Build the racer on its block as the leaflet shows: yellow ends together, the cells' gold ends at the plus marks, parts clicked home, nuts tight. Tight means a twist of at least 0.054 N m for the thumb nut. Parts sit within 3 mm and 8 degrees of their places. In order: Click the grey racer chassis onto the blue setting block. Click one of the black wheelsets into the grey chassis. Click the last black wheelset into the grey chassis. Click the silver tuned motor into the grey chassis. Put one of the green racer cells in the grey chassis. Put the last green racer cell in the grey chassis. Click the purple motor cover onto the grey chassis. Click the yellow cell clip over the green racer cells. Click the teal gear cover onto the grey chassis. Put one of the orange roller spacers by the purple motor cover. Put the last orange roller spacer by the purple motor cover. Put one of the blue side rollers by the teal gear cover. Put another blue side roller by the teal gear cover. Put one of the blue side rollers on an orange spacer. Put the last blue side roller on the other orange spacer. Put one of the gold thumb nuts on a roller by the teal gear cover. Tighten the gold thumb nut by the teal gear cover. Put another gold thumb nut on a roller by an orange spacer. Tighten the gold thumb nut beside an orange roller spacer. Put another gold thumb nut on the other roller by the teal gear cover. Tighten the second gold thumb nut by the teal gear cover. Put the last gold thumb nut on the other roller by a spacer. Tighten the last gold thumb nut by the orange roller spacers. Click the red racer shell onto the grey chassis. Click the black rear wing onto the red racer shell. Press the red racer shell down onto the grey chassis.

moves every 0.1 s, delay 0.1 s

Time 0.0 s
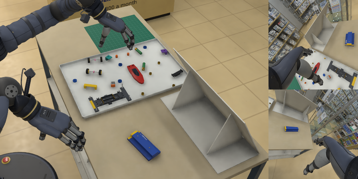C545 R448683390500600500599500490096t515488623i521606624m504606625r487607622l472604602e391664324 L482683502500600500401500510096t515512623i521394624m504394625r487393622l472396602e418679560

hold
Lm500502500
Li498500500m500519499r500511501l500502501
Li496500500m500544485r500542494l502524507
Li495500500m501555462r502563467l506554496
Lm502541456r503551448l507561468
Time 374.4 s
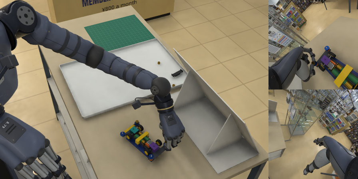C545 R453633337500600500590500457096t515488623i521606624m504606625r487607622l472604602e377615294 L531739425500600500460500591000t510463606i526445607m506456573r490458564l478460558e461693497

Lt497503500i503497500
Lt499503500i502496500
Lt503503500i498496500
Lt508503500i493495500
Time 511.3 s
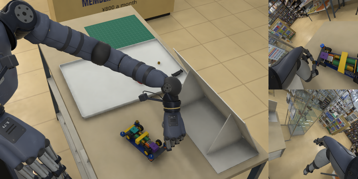C545 R453633337500600500590500457096t515488623i521606624m504606625r487607622l472604602e377615294 L531739425500600499493501600007t520469607i518438608m507455563r490458556l478458551e468686494

Lt499499500m500502507r500501504
Li500499500m500502507l501502505
Lt498500500m500501507r500501506l500501503
Lm500500505
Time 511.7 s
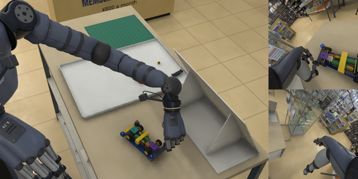C545 R453633337500600500590500457096t515488623i521606624m504606625r487607622l472604602e377615294 L531739425500600499493501600006t518468607i518437608m507457570r490459561l478460555e468686494

Lr500501505l500500502
Lr500500502
L499500500500498500500r500500502
L498500500500493500500m500500501l500500502
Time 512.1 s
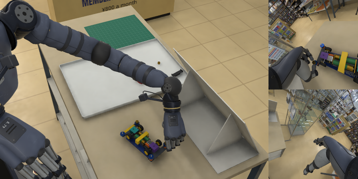C545 R453633337500600500590500457096t515488623i521606624m504606625r487607622l472604602e377615294 L531739425500600499491501600007t518469606i518437608m507457573r490460565l478460557e468687494

L498501501500487500500
L499500501500482500500
L500500501500481500500l501501501
L500500500500484500500
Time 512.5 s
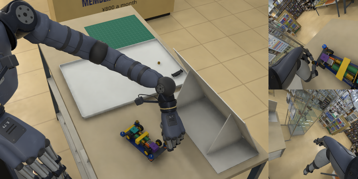C545 R453633337500600500590500457096t515488623i521606624m504606625r487607622l472604602e377615294 L531739425500600499468501595007t517469606i518437608m507457574r490460566l478460559e465688499

L500500500500490500500
L500500500500495500500
hold
hold
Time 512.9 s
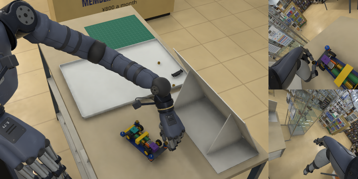C545 R453633337500600500590500457096t515488623i521606624m504606625r487607622l472604602e377615294 L531739425500600499459501591007t517469606i518437608m507457574r490460566l479461559e463689500

hold
Lt500495500i500506500
hold
Li500506500
Lt500502500i500502499
Lt501499498i501503497m500500499r500500499l500500499
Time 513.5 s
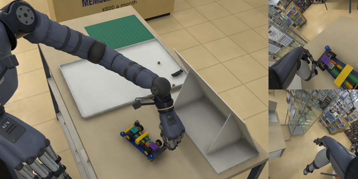C545 R453633337500600500590500457096t515488623i521606624m504606625r487607622l472604602e377615294 L531739425500600499459501591002t517466607i518441609m507457574r490460566l479461559e463689500

Lt501497497i501504497m500500497r500500497l500500498
Li501505497l501500497
Lt500496498i501506497m500500497r500500497
Lt500495498i501507497m500500497r500500497l501499497
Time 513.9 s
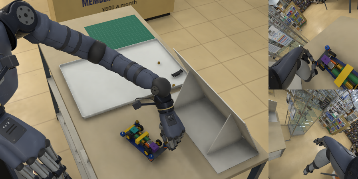C545 R453633337500600500590500457096t515488623i521606624m504606625r487607622l472604602e377615294 L531739425500600500459500591001t518466605i518442607m507457572r490460564l479461557e463689500

Lm500500497r500500497
Lm500500497r500500497l500500498
Lm500500497r500500497l500500498
Lm500500497l500500498
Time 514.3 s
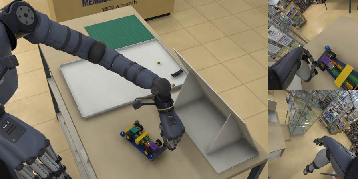C545 R453633337500600500590500457096t515488623i521606624m504606625r487607622l472604602e377615294 L531739425500600499459500591001t517465606i518442608m507457568r490460560l479460554e463689500

hold
Lm500500497r500499498l500499498
hold
hold
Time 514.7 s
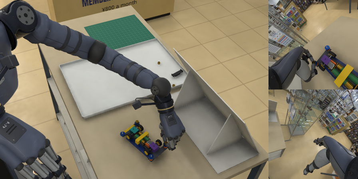C545 R453633337500600500590500457096t515488623i521606624m504606625r487607622l472604602e377615294 L531739425500600499459500591001t517465606i518442608m507457564r490460558l479460552e463689500

Lm500499499r499499499l500499499
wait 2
Lt501496498i501502498m500501502r500501501l500501501
Lt500502500i500496500m500501503r501501503l500501502
Li500495500m500501503l501501503
Lt501502500m500500503r500500503
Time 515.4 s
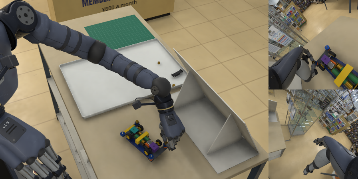C545 R453633337500600500590500457096t515488623i521606624m504606625r487607622l472604602e377615294 L531739426500600500459500591003t517467605i518439608m507457566r491460559l478460553e463689500

hold
Li499500500m500500502r500500502l500500501
Li500501500l500500501
Lt500498499i500504499m500500501
Lt500494498i501508498m500500501r500500501l500500501
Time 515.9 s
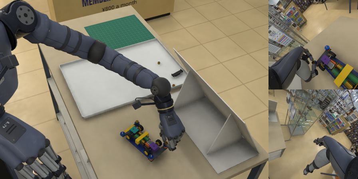C545 R453633337500600500590500457096t515488623i521606624m504606625r487607622l472604602e377615294 L531739425500600499459500591004t518467605i518439608m507457568r491460561l479460555e463689500

Lt500491497i501511497
Lt499492498i502509497m500500501
Lr500500501
Lt498492497i502508496m500500501
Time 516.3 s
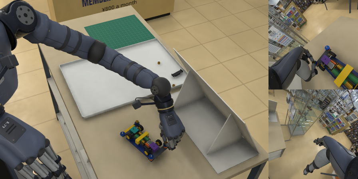C545 R453633337500600500590500457096t515488623i521606624m504606625r487607622l472604602e377614294 L531739425500600499459501591000t518465606i519442608m507457569r491460562l478460555e463689500

Li502509496l501500501
Lt497492496
Lt497491496
Li501510495
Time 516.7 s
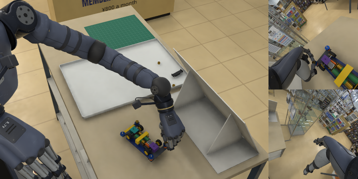C545 R453633337500600500590500457096t515488623i521606624m504606625r487607622l472604602e377615294 L531739425500600499459501591000t515464606i521442609m507457570r491460563l479460556e463689500

Lt498490496
hold
Lt496499500i503502499
Lt494501499i504500499
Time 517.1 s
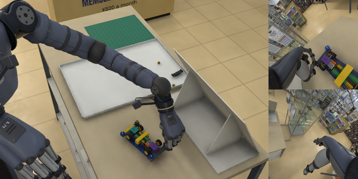C545 R453633337500600500590500457096t515488623i521606624m504606625r487607622l472604602e377615294 L531739425500600499459501591000t512463606i524443609m507457570r491460563l479460556e463689500

Lt495502499i504498499
Lt500503500i500497500m500500501
Lt506503500i496496500
Lt510503500i492496500
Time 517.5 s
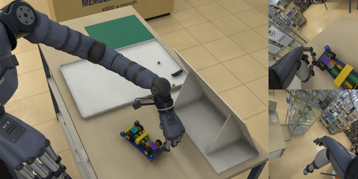C545 R453633337500600500590500457096t515488623i521606624m504606625r487607622l472604602e377615294 L531739425500600500459500591002t510466605i526440608m507457570r491460563l479460556e463689500

Lt509502500i492497500
Lt506499500i495501500
Lt502496499i498506499
Lt501492497i501510497
